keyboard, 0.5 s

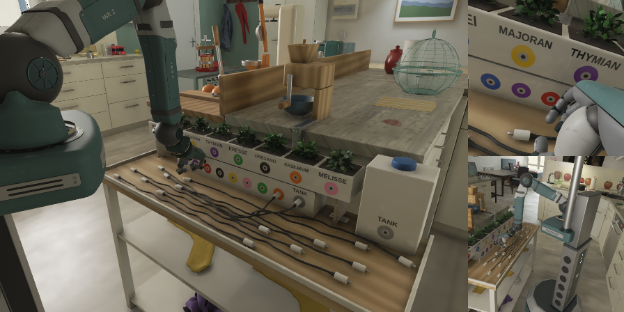R -158 452 940, -27 92 29, 79 5 61, 13, tips 17 28 106, 17 67 108, 7 44 74. Base. Camera 504, 0 39 92, 100 1 0

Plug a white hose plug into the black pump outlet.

> a6 f27 w16 k4 q5 l1
